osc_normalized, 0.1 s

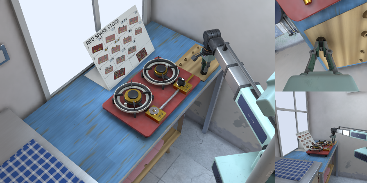R 719 86 42, 0 0 -100, 92 38 0, 11. Base. Camera -433 630 1241, 65 -9 -75, -14 -99 0

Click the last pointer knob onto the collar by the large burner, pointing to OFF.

[0.000, 0.000, 0.032, 0.000, 0.000, 0.000, 1.00, 0.000, 0.000, 0.000]
